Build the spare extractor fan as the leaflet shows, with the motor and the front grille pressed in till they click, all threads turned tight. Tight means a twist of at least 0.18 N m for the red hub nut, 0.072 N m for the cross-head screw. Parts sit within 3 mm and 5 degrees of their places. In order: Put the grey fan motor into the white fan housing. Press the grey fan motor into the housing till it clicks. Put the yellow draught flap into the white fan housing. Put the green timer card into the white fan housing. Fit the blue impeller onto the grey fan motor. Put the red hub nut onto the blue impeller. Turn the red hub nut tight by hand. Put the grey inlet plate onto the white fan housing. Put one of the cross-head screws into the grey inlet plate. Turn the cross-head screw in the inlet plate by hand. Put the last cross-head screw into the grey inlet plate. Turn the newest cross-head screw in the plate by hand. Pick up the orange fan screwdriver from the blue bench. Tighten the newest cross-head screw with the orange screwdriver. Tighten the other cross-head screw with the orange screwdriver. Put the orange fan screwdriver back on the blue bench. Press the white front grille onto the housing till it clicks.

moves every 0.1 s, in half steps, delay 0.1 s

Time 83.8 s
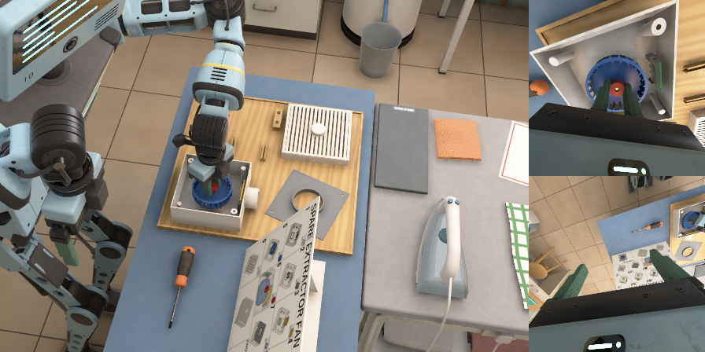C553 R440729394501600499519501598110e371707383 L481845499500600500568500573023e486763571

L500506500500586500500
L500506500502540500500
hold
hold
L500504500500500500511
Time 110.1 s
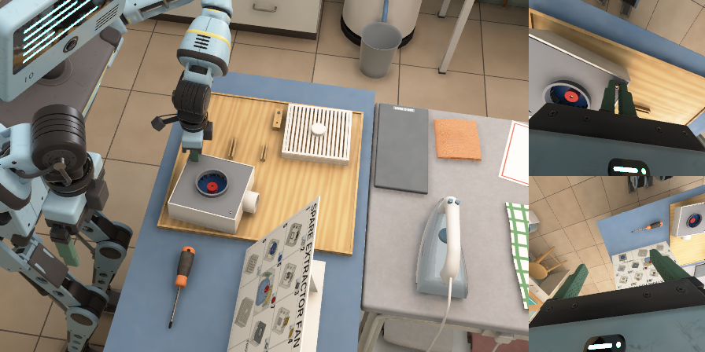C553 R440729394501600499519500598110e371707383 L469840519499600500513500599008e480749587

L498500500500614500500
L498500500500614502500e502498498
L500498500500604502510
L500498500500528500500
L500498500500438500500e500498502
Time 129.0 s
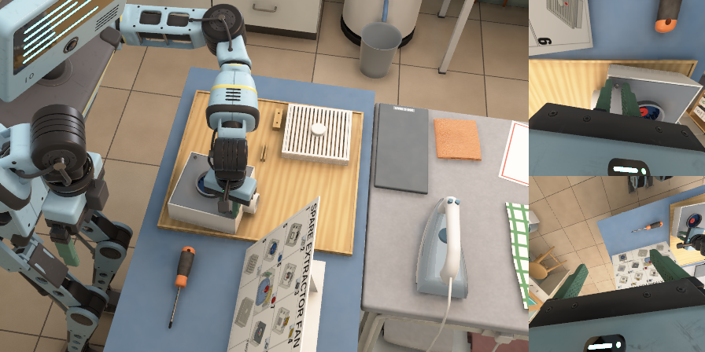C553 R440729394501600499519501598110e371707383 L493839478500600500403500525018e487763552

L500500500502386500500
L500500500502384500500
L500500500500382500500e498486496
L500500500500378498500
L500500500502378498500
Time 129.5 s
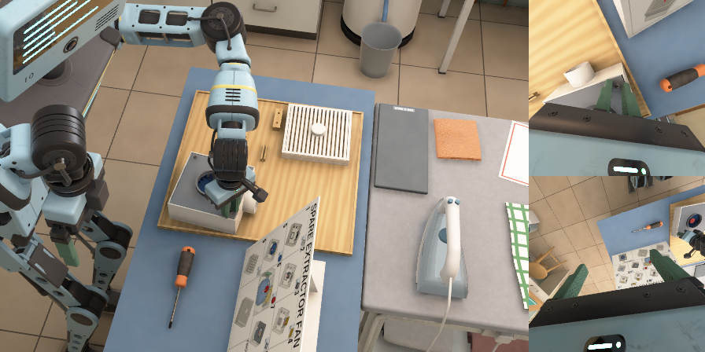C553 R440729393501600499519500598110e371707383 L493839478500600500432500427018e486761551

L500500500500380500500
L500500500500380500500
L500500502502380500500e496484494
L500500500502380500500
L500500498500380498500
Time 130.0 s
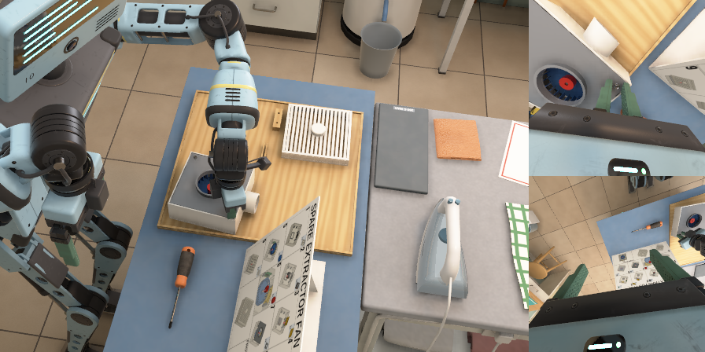C553 R440729394501600499519501598110e371707383 L493839478500600500537501407018e486758550

L500500500500386498482
L500498500500460500500
L500500502500554502500
L500500500500606502500e502508502
L500500500500620500500
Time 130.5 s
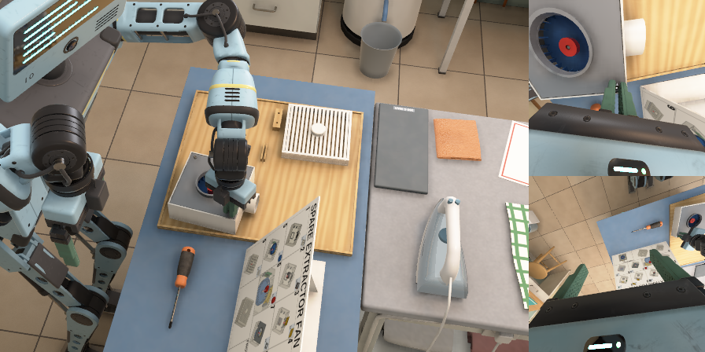C553 R440729393501600499519500598110e371707383 L493839478500600500577500436007e486757549

L500502500500622500500
L500502500500620500500
L500502500500620500500
L500502500500620502500
L500502500500620502500
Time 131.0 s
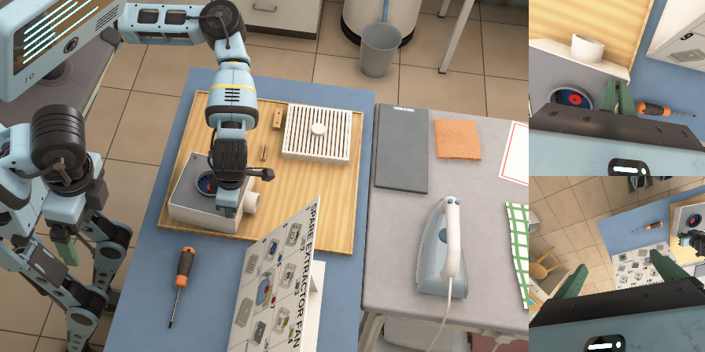C553 R440729394501600499519500598110e371707383 L493839478500600501476501403007e486760550

L500502500500620500500e502508506
L500502500498620500500
L500502500500616502500
L500502500500614502500e500504500
L500502500498616502500
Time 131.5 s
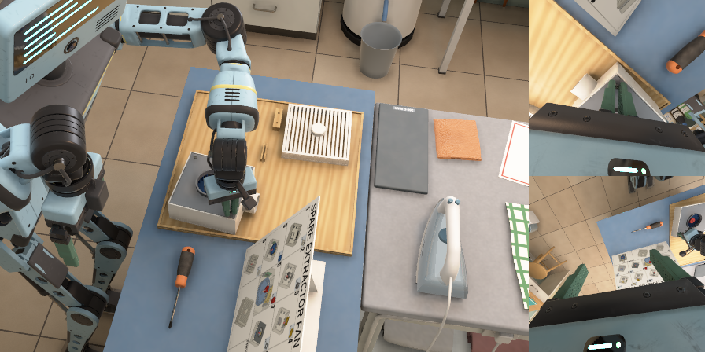C553 R440729393501600499519500598110e371708383 L493839478501600500402501478007e487763551

L500502500498614502500
L500502500500614500500
L500502500500616500500
L500502500500616502500
L500502500500616502500e500504500
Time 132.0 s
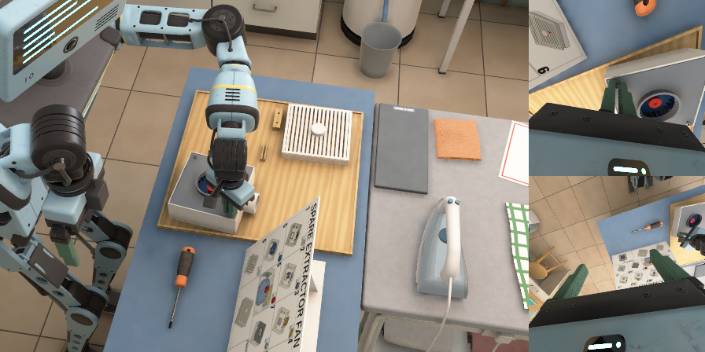C553 R440729393501600499519501598110e371707383 L493839478500600500434500575007e487765552

L500502500500616500500
L500502500500614500500
L500502500500612502500
L500502500500614502500
L500502500498614502500e500502502
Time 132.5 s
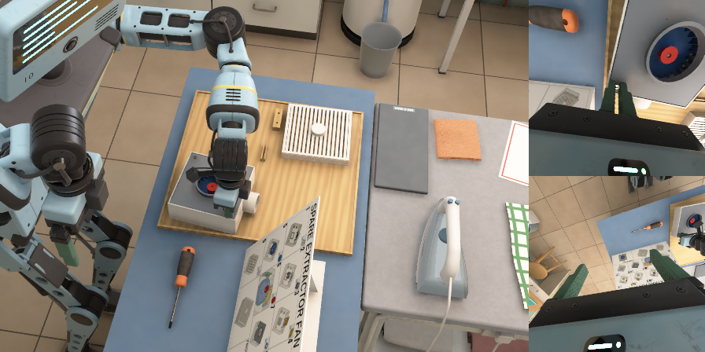C553 R440729394501600499519500598110e371707383 L493839478500600500534500594007e487767552

L500502500498604502500
L500502500500562500500
hold
L500502500500504500500
hold
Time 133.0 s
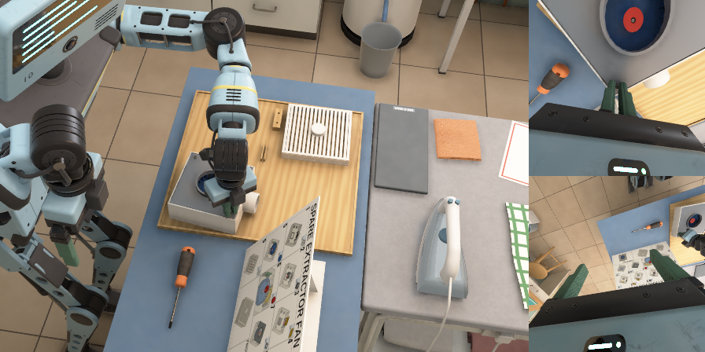C553 R440729394501600499519501598110e371707383 L493839478500600500587500550007e487767553

hold
hold
L500502500500498500511
hold
L500500500
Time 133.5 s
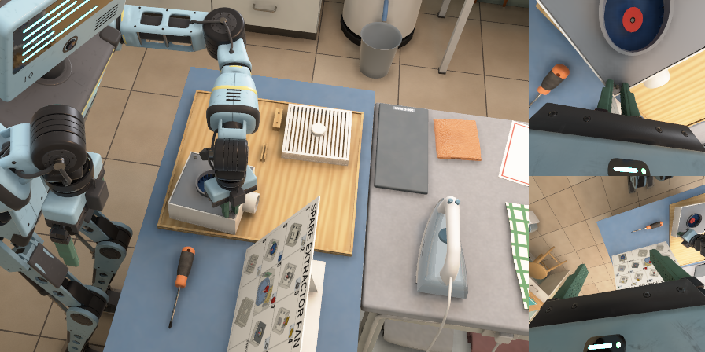C553 R440729394501600499519500598110e371707383 L493839478500600500587500549018e487767553

hold
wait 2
R504516506500494500460 L498486500498496502500
R509534513500486500460 L498470500496488504500
R514560523500476500460 L494454498493468507500
R517582534500468500460 L488442495489446511537
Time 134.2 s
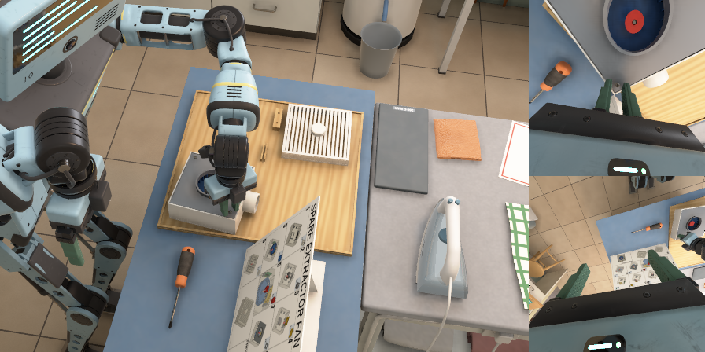C553 R441732395501600499514501599096e371708381 L493836478498600498585502553018e487766554

R521596538500462500467 L485436493483424517500
R523600540500460500500 L485436493478410520500e500480552
R525600542500458500500 L485438493476406520500e497478556
R523600542502458500500 L487436493476404522500e494474554
R523600540502460500500 L487436493480406526500e492476550
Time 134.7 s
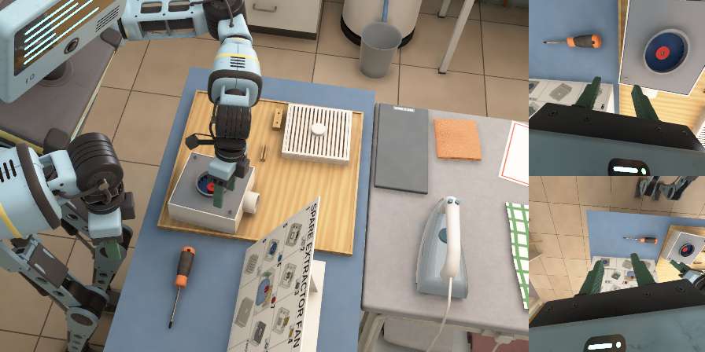C553 R447758405500600499480501598049e376715375 L489820476492597477529524592055e487761565

R523602538500460500500 L485438493481408533500e490478545
R523604540500458500500 L483438493480412543500e490486543
R523600540500458498500 L485434493480414551500e488484543
R523602540500460500500 L484440495482418555500
R525600540500460500500 L485434493480418555500
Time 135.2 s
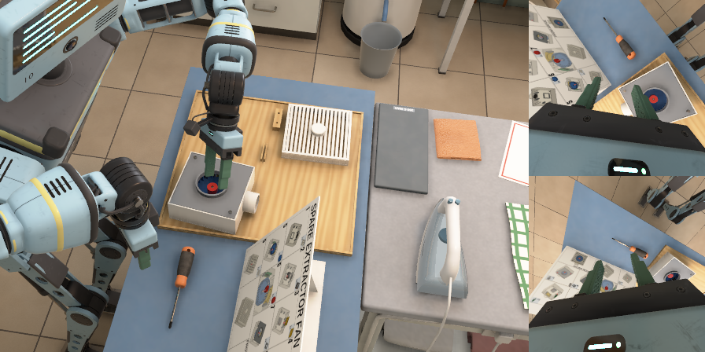C553 R453785416500600499444501583049e389718373 L485803474490587452442534574055e484755577

R523600538502460500500 L487440493480424553500
R523600538502460498500e580540501 L488444495482430549500
R523600538500460498500e587560495 L492456495487446539500e486476525
R523602538500460500500e589574495 L494472498492464525500
R525602538500460500500e587588497 L498486498495484512500
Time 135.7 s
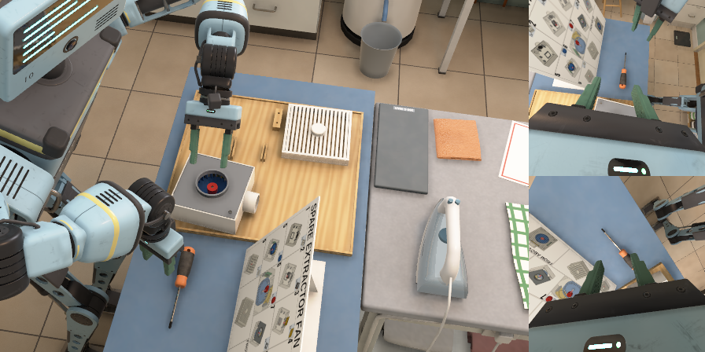C553 R459813427500600500417500556049e412726374 L481787473493572431401505516055e480750587

R525602538500460500500e580600499 L500498500498496504500
R523596536500462498500e569586510
R521590532500464498500e560564521 L500500500
R516566523500472498500e545552518
R511544517500482500500e524548506
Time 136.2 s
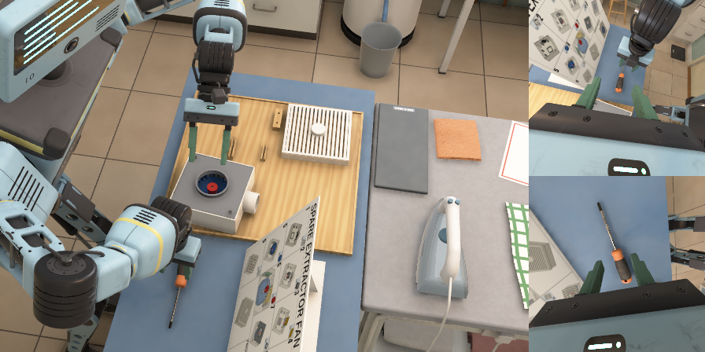C553 R465840437500600500402500522049e433748377 L481785473494570429400500508055e479749588

R505522506500492500500e510528501
Re502506500
R498502500
hold
hold
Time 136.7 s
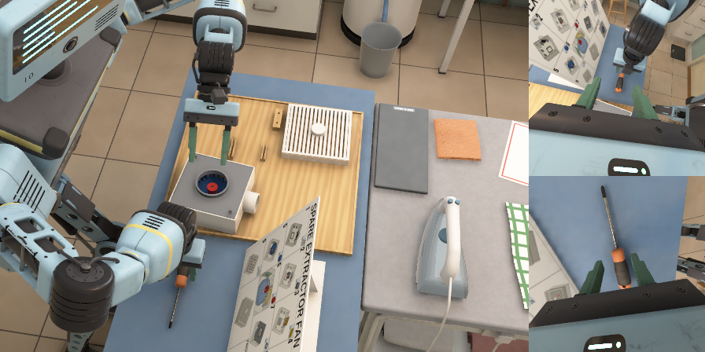C553 R466846440500600500401500513049e436754378 L481785473494570429400500508055e479749588

hold
R500524504
R497548508
R497550508
R500536502
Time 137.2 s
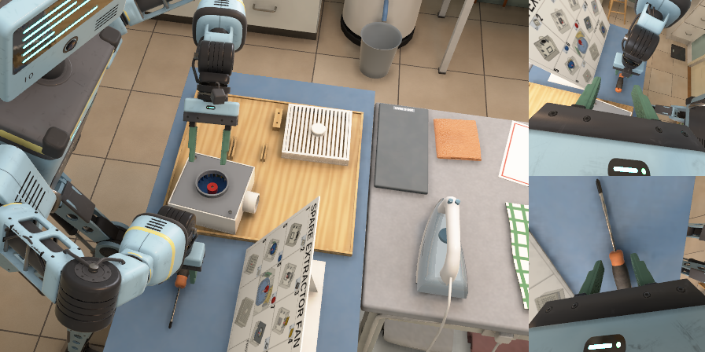C553 R465852441500600500401500514049e438757379 L481785473494570429400500509055e479749588

R500520500
R500508500
hold
R500500500500502500466
Re496506494
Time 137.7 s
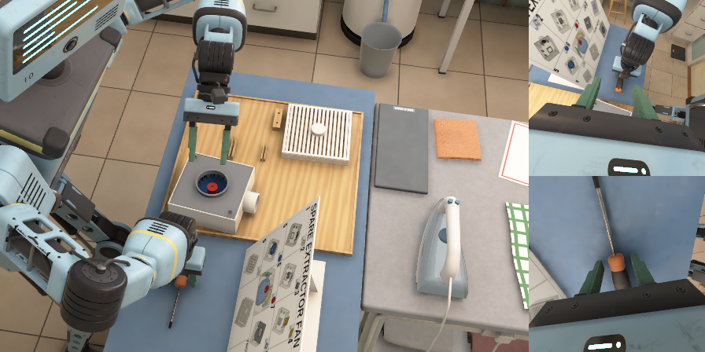C553 R466856441500600500401500514049e440759380 L481785473494570429400500509055e479749588

hold
hold
hold
hold
R502484502502498500500
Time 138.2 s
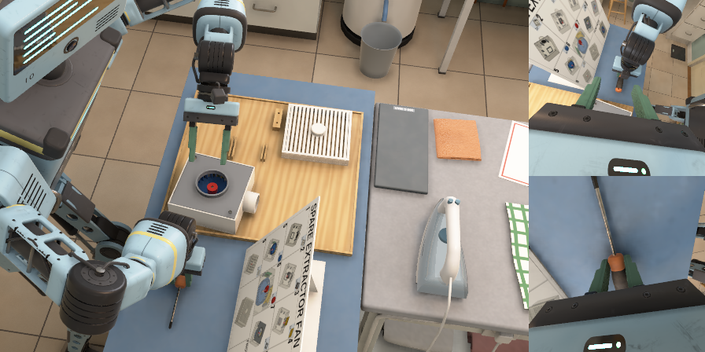C553 R466856441500600500401500515027e439760380 L481785473494570429400500509055e480749588

R504464502506498498500
R511438507520500498500
R521416514534498497500
R529402518547496494500e432492448
R534396521555496492500e428510446
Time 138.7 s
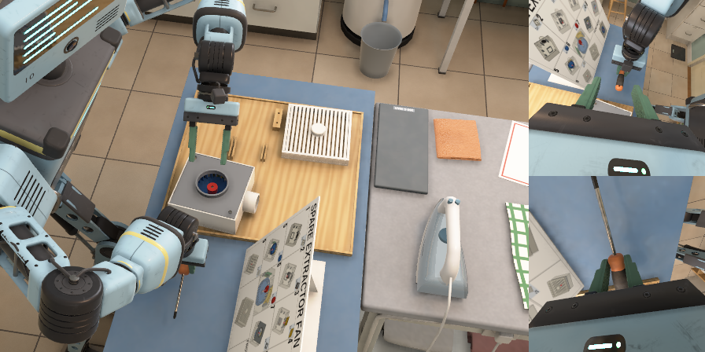C553 R469841443502598519401499512027e432756374 L481785473494570429400500509055e480749588

R538394523559496493500e437520455
R536396525557496495500e456514470
R532398531547498494500e475500486
R525410536535498495500e494498498
R515436533520498498500e506492504
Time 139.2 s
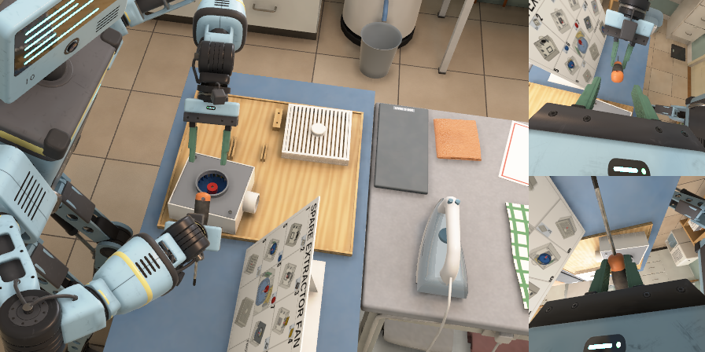C553 R478812450506578562400500510027e418758364 L481785473494570429400500509055e480750588

R506464529
R503484516502500500500
hold
hold
hold
hold
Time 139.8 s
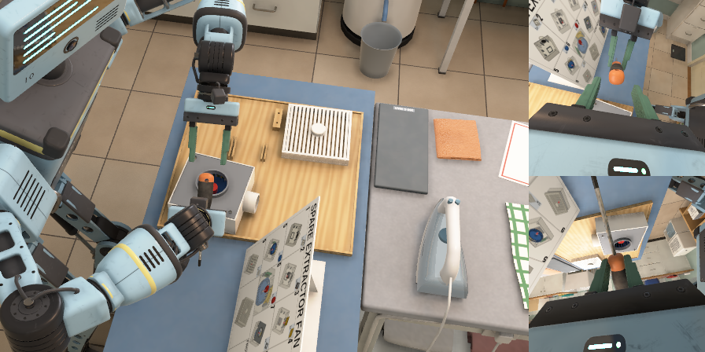C553 R479805455506574567400500509027e420756365 L481785473494570429400500509055e480749588

hold
L499510490502498500500
L498520480
L499534466
L498544456
L496552450
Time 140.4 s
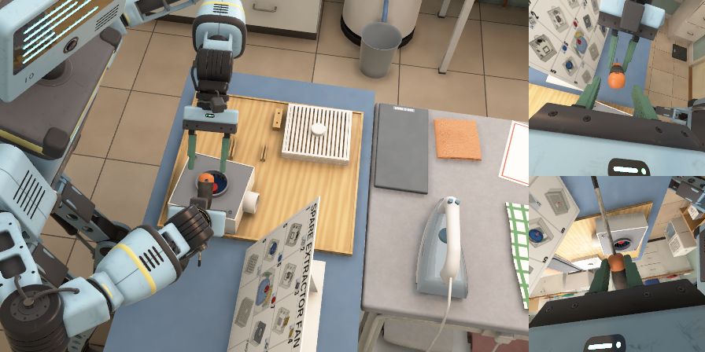C553 R479805455506574567400500509027e420756365 L481789468495571430400500508055e481750584

L494552449
L495540461e509506459
L498526476
L499512488
hold
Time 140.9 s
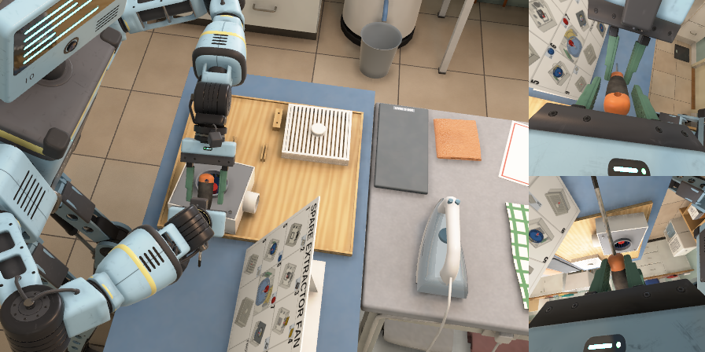C553 R479805455506574567400500509027e420756365 L480801457495571430400500508055e485753572

hold
L500498500500500500460
L500500500500500500460
L500500500500500500460
L500500502500500500466
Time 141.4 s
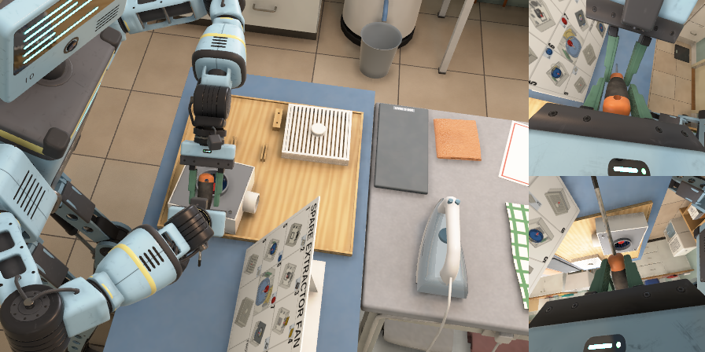C553 R479805455506574567400500509027e420756365 L480801457495571430400500508034e485753571

hold
hold
R500500498500500500524 L500500500
hold
R500500500
hold
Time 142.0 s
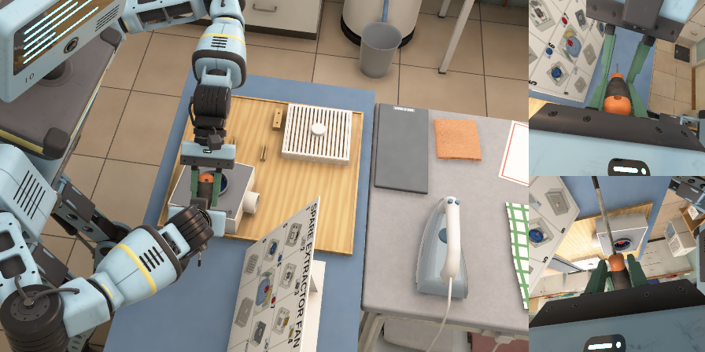C553 R479805455506574567400500509044e420756365 L480801457495571430400500508032e485753572

R498496498
R498474476
R496448454 L500498500500498502500
R494438445 L502498502503488508500
R492438445 L507498507509476515500
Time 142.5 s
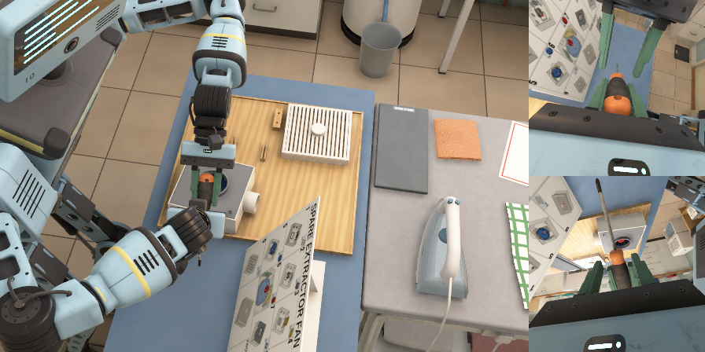C553 R479800450506574567400500509051e416755363 L480801457494571430400499507032e485753572

R495436443 L511498515516458527500
R494442447 L514498519523440538500
R497466468 L516498523526428544500e486448481
R499488490502500500500 L518496526528422548500e484448475
L518494528530420549500
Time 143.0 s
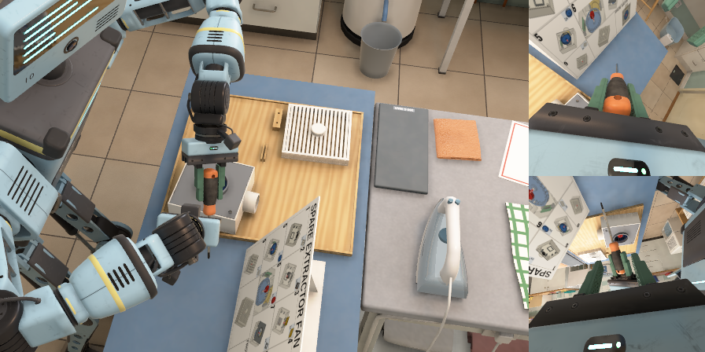C553 R478785436506574567400500509051e408752360 L483801461501581441411474462033e482744569

L516494527528420546500
L516494525527418542500
L516494525525414536500
L516494525526412526500
L518494528527410518500e471448462
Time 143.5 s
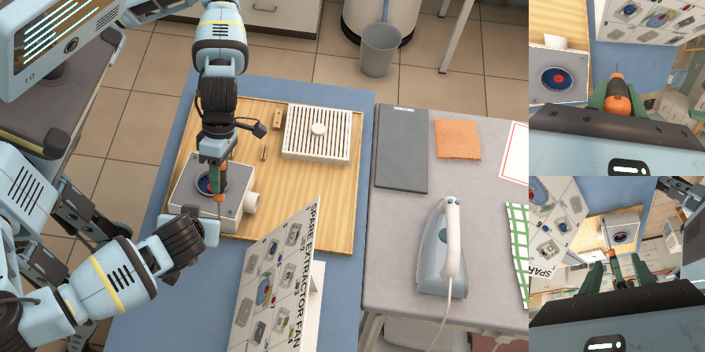C553 R478785436506574567400500509051e408752360 L487799468501594465479466409033e479734563

L518492528527408516500e469450459
L516492527525406514500e471458460
L514494525525412514500e477472460
L512494523523420514500e487488465
L509494517517440509500e502506480
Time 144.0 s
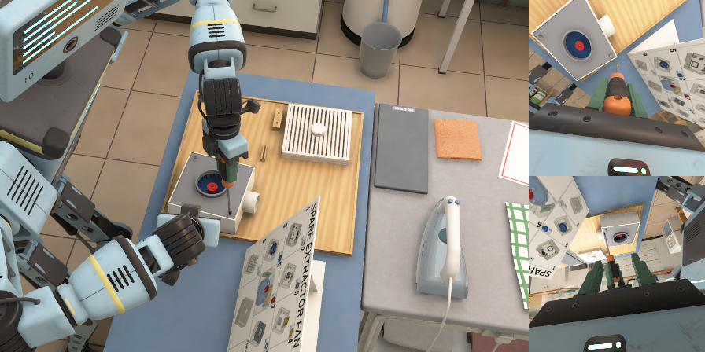C553 R478785436506574567400500509051e408752360 L492798475504600491560490421033e472722552

L507496511512460505500
L504498506506480502500
L500500502
hold
hold
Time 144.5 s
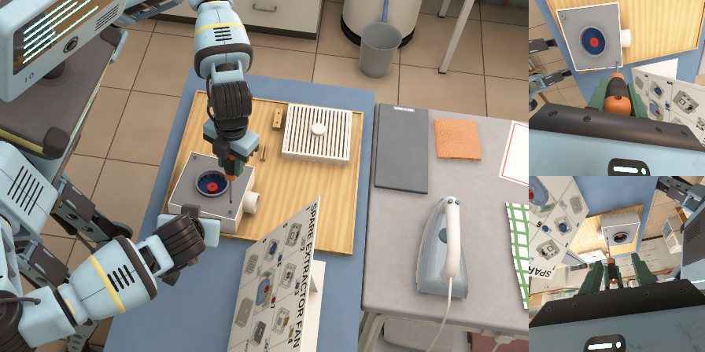C553 R478785436506574567400500509051e408752360 L493797478500600501583501445032e472723549

hold
L500514498498500500500
L498528496
L498532498
L500524498
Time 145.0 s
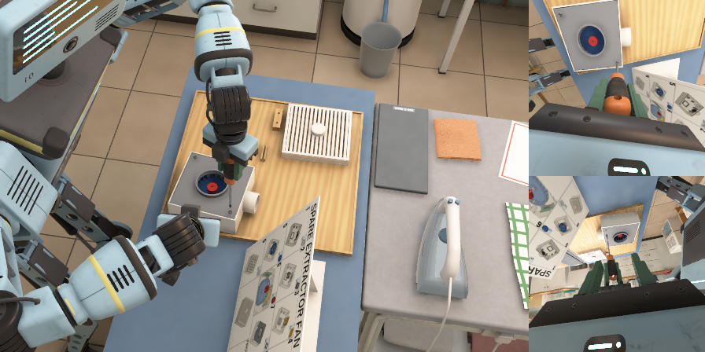C553 R478785437506574567400500509051e408752360 L493801477500600500583500444032e472724549

L500518500
L498514500
hold
L500502500
hold
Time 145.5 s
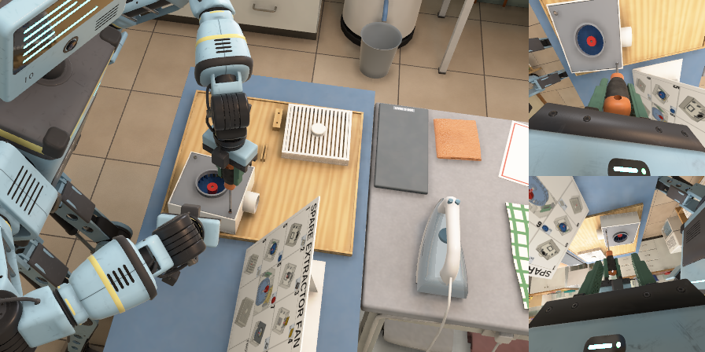C553 R478785436506574567400500509051e408752360 L493804477500600500583500444032e473726548

hold
L500504500498550500500
L500504500498600500500
L502506500498620502500
L502506498498620502500
L500506498498622500500
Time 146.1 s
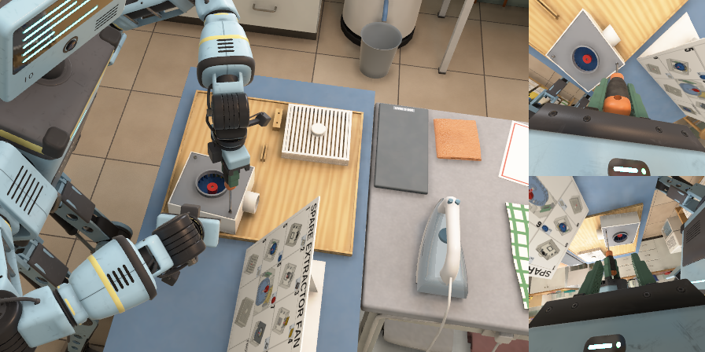C553 R478785437506574567400500509051e408752360 L493804478500600500529500404032e476731550

R500500498 L500506498498622500500e513526509
L500506498498622502500
L500506498498620502500
L500504498496620502500
L500504498496620502500
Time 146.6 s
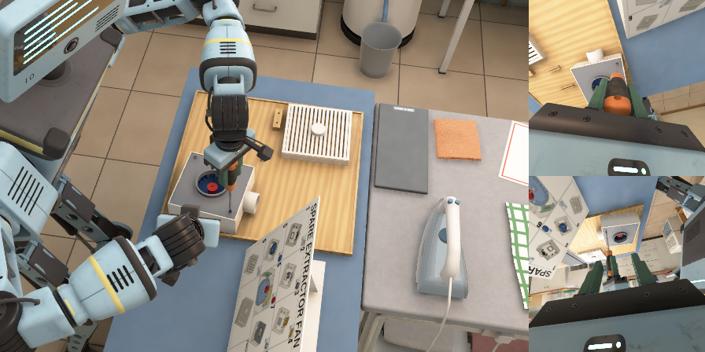C553 R478785436506574567400500509051e408752360 L493805478500600501426501433032e480738552

L500504498496620502500e509522507
L500504498498614502500
L500504498498572502500
L500504498498526502500
hold
